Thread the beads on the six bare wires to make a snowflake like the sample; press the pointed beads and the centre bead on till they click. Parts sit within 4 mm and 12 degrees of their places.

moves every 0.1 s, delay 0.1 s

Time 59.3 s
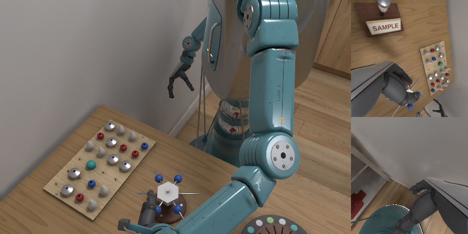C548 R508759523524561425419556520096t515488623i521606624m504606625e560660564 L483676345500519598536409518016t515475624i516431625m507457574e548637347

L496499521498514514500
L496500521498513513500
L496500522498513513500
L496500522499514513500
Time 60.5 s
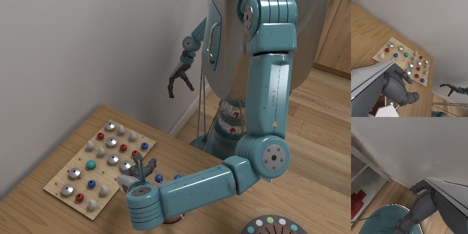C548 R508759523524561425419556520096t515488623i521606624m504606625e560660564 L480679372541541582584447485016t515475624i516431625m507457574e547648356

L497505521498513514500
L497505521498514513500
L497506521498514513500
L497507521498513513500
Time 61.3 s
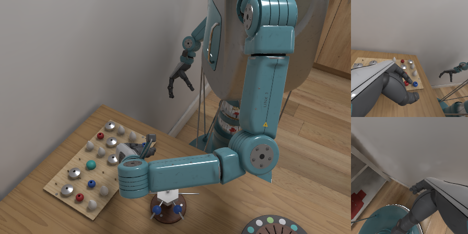C548 R508759523524561425419556520096t515488623i521606624m504606625e560660564 L479685388548562562586479454016t515475624i516431625m507457574e545653362

L499511519498514513500
L499511518498514513500
L499512516498513513500
L499513511498511511500
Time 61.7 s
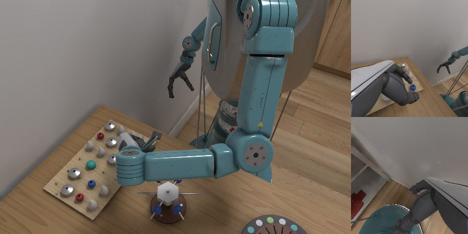C548 R508759523524561425419556520096t515488623i521606624m504606625e560660564 L478690396546573550578493437016t515475624i516431625m507457574e543655365

L500512507499508509500
L500507503499505505500
L500502501
L500500500500500500500
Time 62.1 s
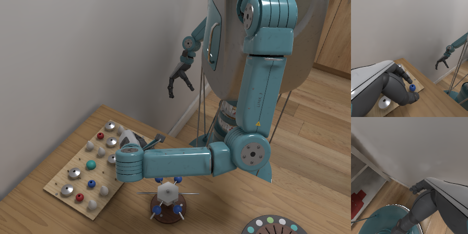C548 R508759523524561425419556520096t515488623i521606624m504606625e560660564 L478694398543579543571500429016t515475624i516431625m507457574e543657367

L500500500
hold
L498500501
L495502506
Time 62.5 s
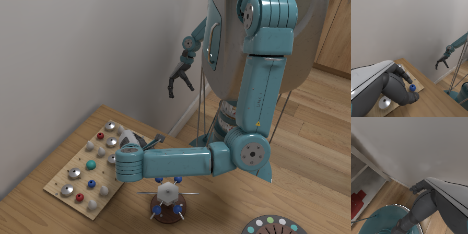C548 R508759523524561425419556520096t515488623i521606624m504606625e560660564 L478694399543579544571500430016t515475624i516431625m507457574e542657367

L492506510
L492510510
L495513509
L498514506
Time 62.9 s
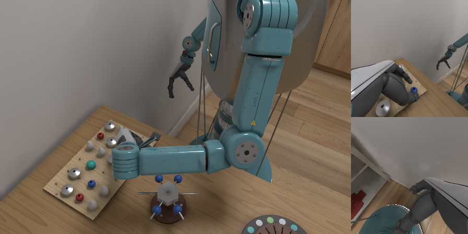C548 R508759523524561425419556520096t515488623i521606624m504606625e560660564 L475697402543579544571500430016t515475624i516431625m507457574e540658369

L501514504
L501512502
L501508502
L501504501
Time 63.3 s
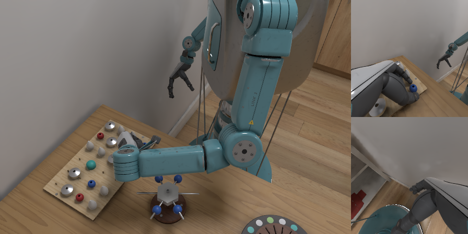C548 R508759523524561425419556520096t515488623i521606624m504606625e560660564 L475703404543579544571500430016t515475624i516431625m507457574e539659372

hold
hold
hold
Lt500496500i499504500
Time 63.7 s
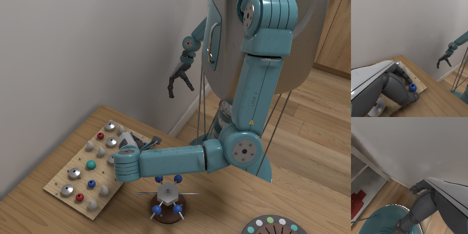C548 R508759523524561425419556520096t515488623i521606624m504606625e560660564 L476704404543579544571500430016t515475624i516431625m507457574e540659372

Lt500495500i499505500
Li500505500
Lt500496500i501506500
Lt500496500i501506500
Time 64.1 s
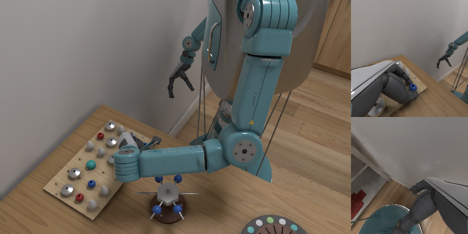C548 R508759523524561425419556520096t515488623i521606624m504606625e560660564 L475703404543579544571500430010t515471624i515436626m507457574e540659372

Lt500499500i500502500
Lt500495499i500506498m500500499
Lt501490497i501510496m500500497
Lt501488496i502511496
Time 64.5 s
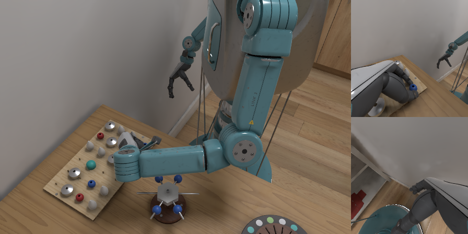C548 R508759523524561425419556520096t515488623i521606624m504606625e560660564 L475703404543579544571500430008t515470625i515438625m507457573e540659372

L500498500t501487496i502512496m500500497
L499496500m500500497
L499494500m500500497
L500492500m500500497
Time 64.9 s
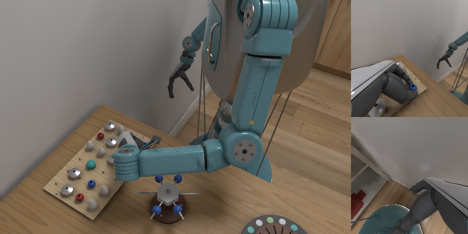C548 R508759523524561425419556520096t515488623i521606624m504606625e560660564 L475702404543579544571500430007t515469624i516439625m507457570e540659372

L501488500500500502500
L502485499499501504500m500500497
L506481496497503508500
L510480492496504512500
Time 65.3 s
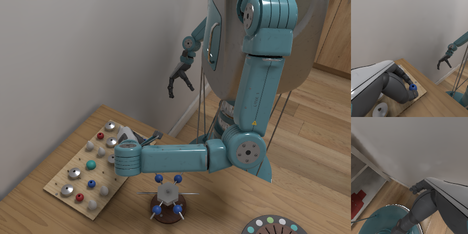C548 R508759523524561425419556520096t515488623i521606624m504606625e560660564 L476697404540581542570502429007t515469624i516439625m507457567e541659370

L515481488496505515500m500500497
L519482485496505517500
L521484482495506517500
L522486481495506517500m500499499
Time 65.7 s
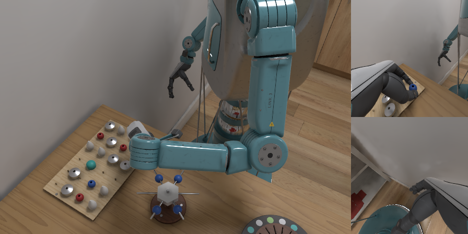C548 R508759523524561425419556520096t515488623i521606624m504606625e560660564 L483688396520592533562514423007t515469624i515439625m507457564e556655364

L523488481495506518500
L524490480495505518500
L523492480495505517500
L523493480495506517500
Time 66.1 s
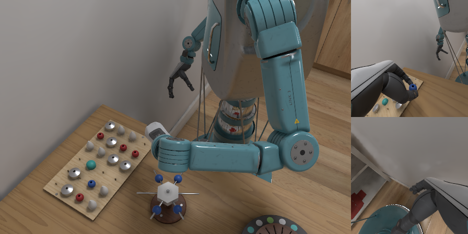C548 R508759523524561425419556520096t515488623i521606624m504606625e560660564 L492684387497597525551523417008t515469624i515439625m507456563e572652364

L523494479494506517500
L524495479494506517500e529498516
L524497479495506517500e527499518
L524498479495506518500
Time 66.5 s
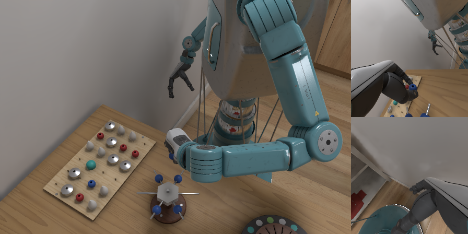C548 R508759523524561425419556520096t515488623i521606624m504606625e560660564 L501681378473594519536528411008t515469624i515439625m507456563e584650370

L524499478495506518500
L523501478495505517500
L523503478494505517500
L523504478494506518500
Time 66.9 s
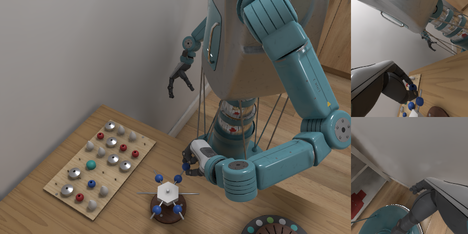C548 R508759523524561425419556520096t515488623i521606624m504606625e560660564 L509681369453587516524529407008t515469624i515439625m507456563e591650375

L522506478494506518500
L521509479494506517500
L519512479495505517500
L516515481495505516500
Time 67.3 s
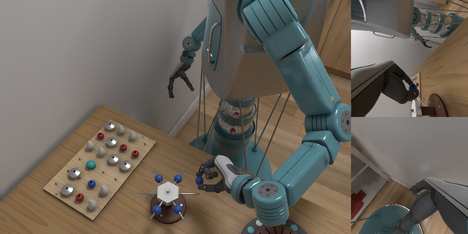C548 R508759523524561425419556520096t515488623i521606624m504606625e560660564 L519684359431571514506526404008t515469624i515439625m507456563e595650380

L510517487495504514500
L505516493496503510500
L501509497498502505500
hold
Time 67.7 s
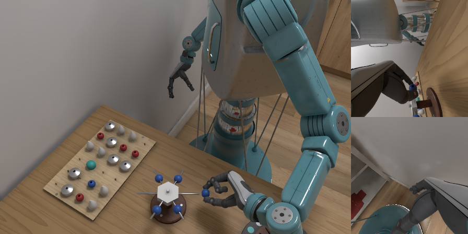C548 R508759523524561425419556520096t515488623i521606624m504606625e560660564 L521690355421560514499521402008t515469624i515439625m507456563e593652381

hold
hold
hold
L498500500500501500500
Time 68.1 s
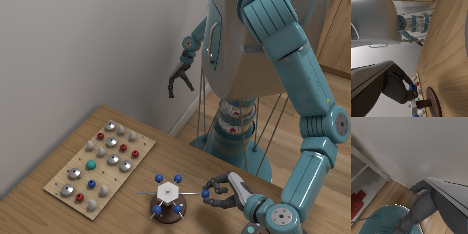C548 R508759523524561425419556520096t515488623i521606624m504606625e560660564 L521690355421560515498521402008t515469624i515439625m507456563e592652381

L497500500
L496500500
L495500500
L494500500
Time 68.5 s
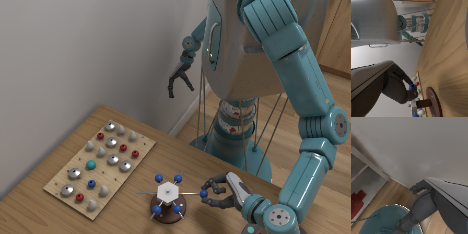C548 R508759523524561425419556520096t515488623i521606624m504606625e560660564 L520690355422560515497521402008t515469624i515439625m507456563e592652380

L493500499
L491500500
L489500500
L487500500
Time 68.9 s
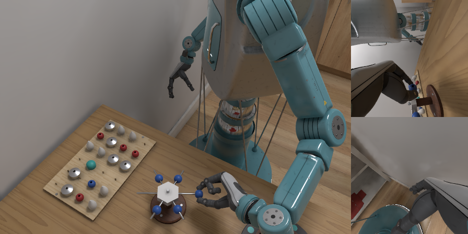C548 R508759523524561425419556520096t515488623i521606624m504606625e560660564 L516690355422560515497521402008t515469624i515439625m507456563e589653379

L486500500
L486500500
L488500500
L493500500
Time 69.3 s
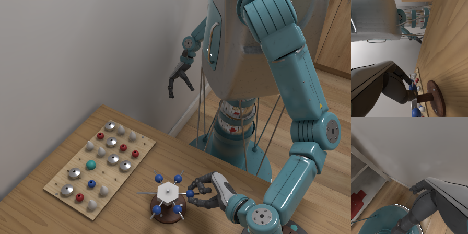C548 R508759523524561425419556520096t515488623i521606624m504606625e560660564 L510690355421560515497521402008t515469624i515439625m507456563e587654378

hold
hold
hold
hold
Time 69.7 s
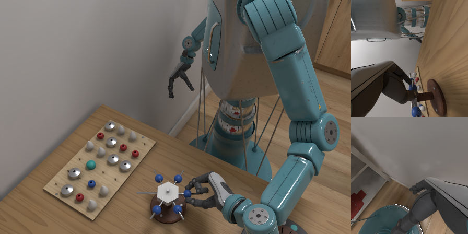C548 R508759523524561425419556520096t515488623i521606624m504606625e560660564 L509690355421560515497521402008t515469624i515439625m507456563e586655377

L501500500t501493498i501506498
Lt500499500i500501500
L501499500t500501500i500499500
L501499500t500502500i500499500
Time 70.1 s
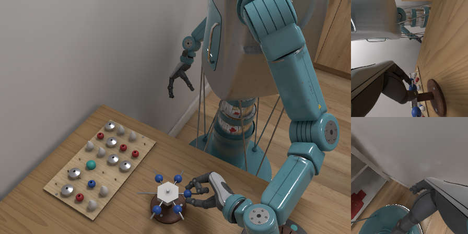C548 R508759523524561425419556520096t515488623i521606624m504606625e560660564 L510690355421560515497521402009t515470624i515437625m507456563e586654377

L502499499t500502500i500498500
L503498499t500503500i500498500
L505494499500500498500t500503500i500496500
L506489501501500497500t500503500i500496500m500501504
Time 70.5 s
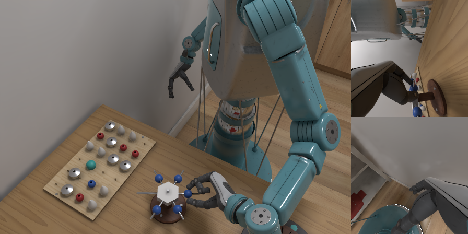C548 R508759523524561425419556520096t515488623i521606624m504606625e560660564 L511688355422561515497521402013t515473624i515435625m507456563e587654377

L499484506502499493500m500500506
L490481513502498489500m499500507
L481483521502497485500i500499500m499500506
L474488526503496483500m499500505
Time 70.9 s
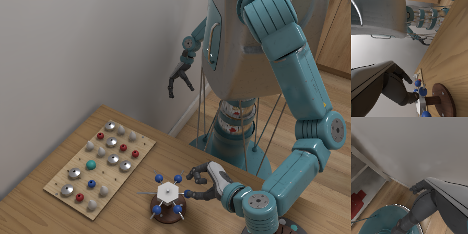C548 R508759523524561425419556520096t515488623i521606624m504606625e560660564 L508682360432572515504523403016t515475624i515431625m506456570e589652376

L470492528504496482500m500501503
L470495528504497482500m500500502
L470498528504497482500m500500502
L469500528504496482500
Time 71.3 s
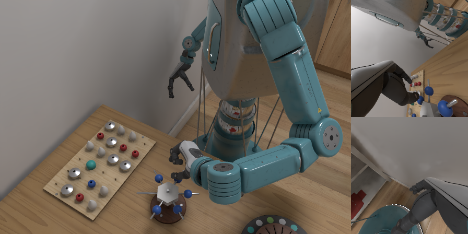C548 R508759523524561425419556520096t515488623i521606624m504606625e560660564 L496680372453587515515525404017t515475624i515431625m506457573e581652370

L469501527504496482500
L469502527503496482500
L469503527503496482500
L469503527504496482500
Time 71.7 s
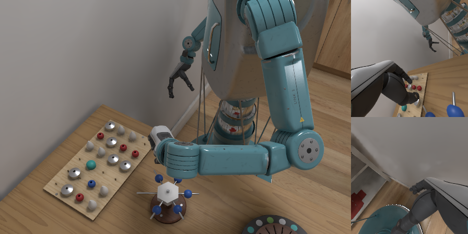C548 R508759523524561425419556520096t515488623i521606624m504606625e560660564 L484681384477596517527523407017t515475624i515431625m506457574e566652363

L469503527504496482500
L468504526503496482500
L468505526503496482500
L469505527504496482500
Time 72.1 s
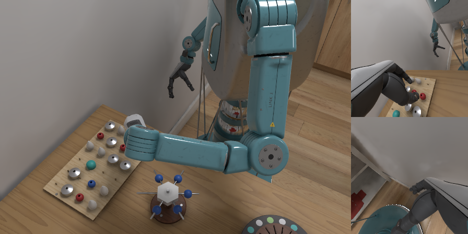C548 R508759523524561425419556520096t515488623i521606624m504606625e560660564 L473683394499598521537519409017t515475624i515431625m506457574e551653361

L469506527504496483500
L469507527504496483500
L469508526503496482500
L469510526503496482500
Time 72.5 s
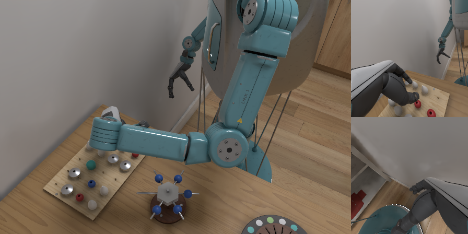C548 R508759523524561425419556520096t515488623i521606624m504606625e560660564 L460686406524593527547513412017t515475624i515431625m506457574e530654368

L470512525503496483500
L472515523503496484500
L479517517503496486500
L486517511502497489500
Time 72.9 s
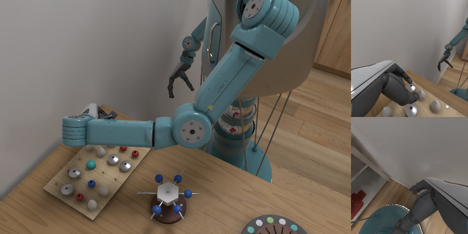C548 R508759523524561425419556520096t515488623i521606624m504606625e560660564 L449691417546583532553503415017t515475624i515431625m506457574e510650379

L494512505
L498505501500499499500
L500501500
L500500500500500500500
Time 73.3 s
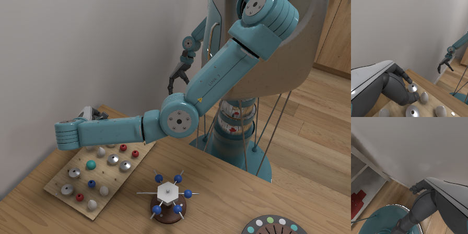C548 R508759523524561425419556520096t515488623i521606624m504606625e560660564 L447695419551579534555500417017t515475624i515431625m506457574e502646385

hold
hold
hold
L498501504t500505500i500496500
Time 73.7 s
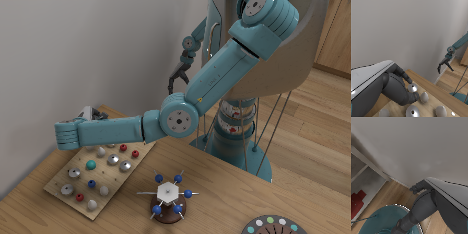C548 R508759523524561425419556520096t515488623i521606624m504606625e560660564 L447695419551579534555500417017t515475624i515431625m506457574e502646385

L496503508i500495500
L495507511t500505500
L495511512
L497514510
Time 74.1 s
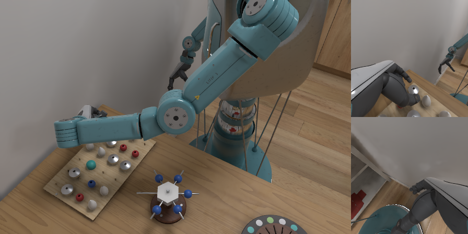C548 R508759523524561425419556520096t515488623i521606624m504606625e560660564 L445697424551579534555500416024t515480624i515426625m506457574e500645388

L500515505
L502514503
L502511502
L501507501
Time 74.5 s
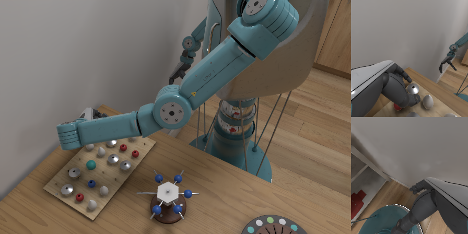C548 R508759523524561425419556520096t515488623i521606624m504606625e560660564 L445703425551579534555500416024t515480624i515426625m506457574e499645390

hold
hold
hold
Lt500495500i500505500
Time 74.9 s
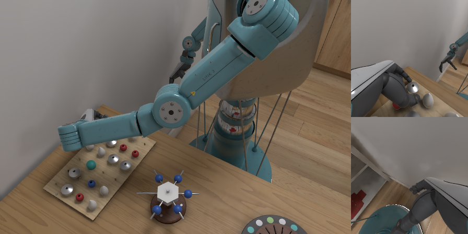C548 R508759523524561425419556520096t515488623i521606624m504606625e560660564 L446704425551579534555500416024t515480624i515426625m506457574e498645391

hold
Lt500495500i500505500
Lt500496500i500505500
Lt500496500i500505500
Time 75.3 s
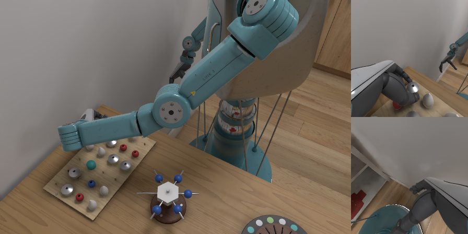C548 R508759523524561425419556520096t515488623i521606624m504606625e560660564 L446704425551579534555500416017t515475624i516431626m506457574e498645391

Lt500496500i500506500
Lt500497499i500504499m500500499
Lt501493498i501508497m500500497
Lt501489497i502511496
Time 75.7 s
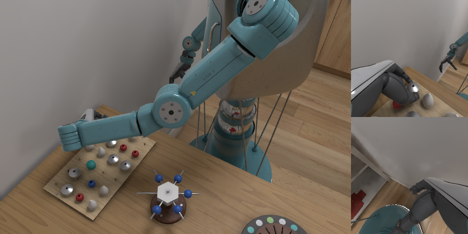C548 R508759523524561425419556520096t515488623i521606624m504606625e560660564 L446704425551579534555500416015t515475624i516433626m506457573e498645391

Li501510497m500500497
L500499500t501488497i501511497m500500497
L500498500m500500497
L500496500m500500497
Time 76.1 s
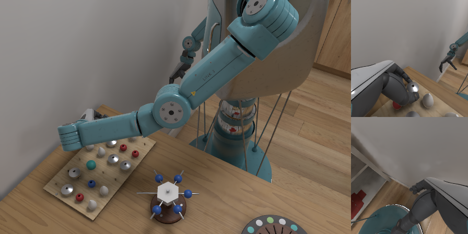C548 R508759523524561425419556520096t515488623i521606624m504606625e560660564 L446703425551579534555500416014t516474624i516434625m506456570e499645391

L500494500
L500490500m500500497
L501486499499500502500
L505482496498502505500
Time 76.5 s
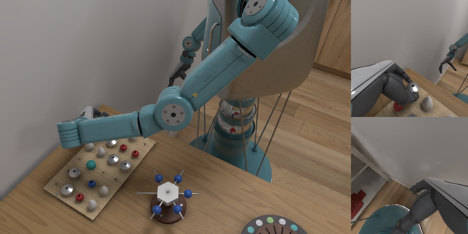C548 R508759523524561425419556520096t515488623i521606624m504606625e560660564 L445699425550580533555500417014t516474624i515434625m506456566e501647389

L513479490497503509500m500500497
L521478483496504512500
L530480477495506515500
L534483474495507517500m500499499
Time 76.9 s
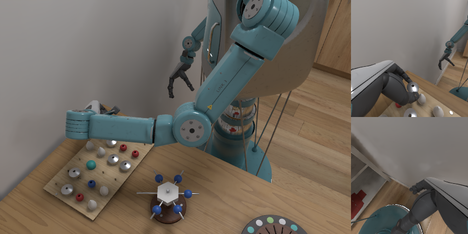C548 R508759523524561425419556520096t515488623i521606624m504606625e560660564 L453691418537589526550504413014t516474624i515434625m506456564e515653378

L536486473494507517500
L536488472494506517500
L536489472495506517500
L536490472495507517500
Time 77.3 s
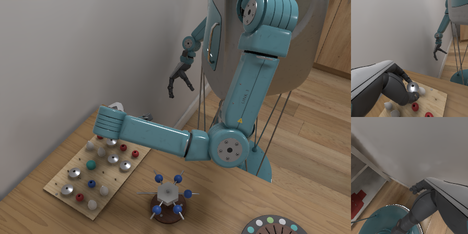C548 R508759523524561425419556520096t515488623i521606624m504606625e560660564 L468686405514598515540509409015t516474624i515434625m506455563e536654365

L536491471494507517500
L536492471494506517500e554489484
L536493471494506517500e556488491
L536493471494507517500e557487497
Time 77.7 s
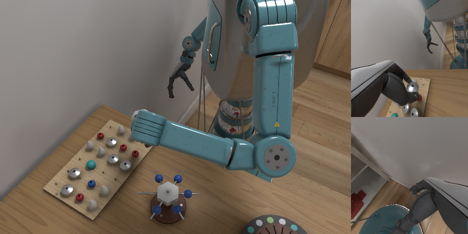C548 R508759523524561425419556520096t515488623i521606624m504606625e560660564 L480682394492599508530510405015t516474624i515434625m506455563e553650358

L536494471494507517500
L536496471494506517500
L536497470494506517500
L536497470494506517500
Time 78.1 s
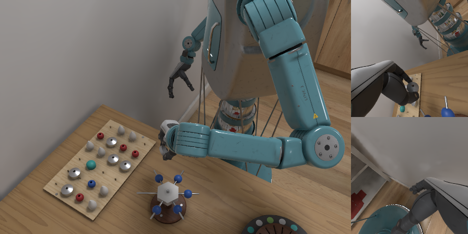C548 R508759523524561425419556520096t515488623i521606624m504606625e560660564 L494679381466594501518508402015t516474624i515434625m506455563e578645360

L536499469494506517500
L536501469494506517500
L536504469494506517500
L534510470494506517500
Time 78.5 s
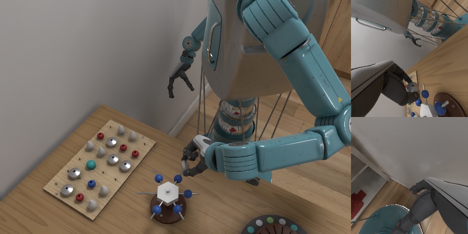C548 R508759523524561425419556520096t515488623i521606624m504606625e560660564 L511679366441580497507502400015t516474624i515434625m506455563e599642374

L530518471494506517500
L524523476494506516500
L514525485495505513500
L506522493496503509500
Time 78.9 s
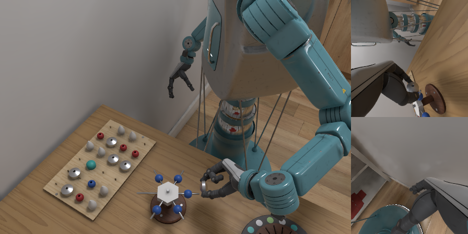C548 R508759523524561425419556520096t515488623i521606624m504606625e560660564 L520687356423564498499495400015t516474624i515434625m506455563e602645382

L502512497t500488498
hold
hold
hold
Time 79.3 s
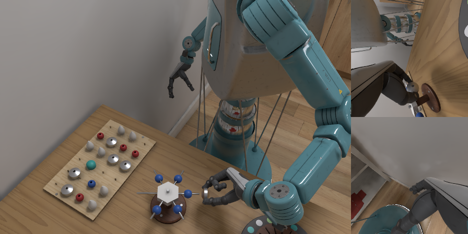C548 R508759523524561425419556520096t515488623i521606624m504606625e560660564 L521690355421562497498493400015t515474624i515434625m506455563e601646383

hold
hold
L498500501500499500500
L496500501
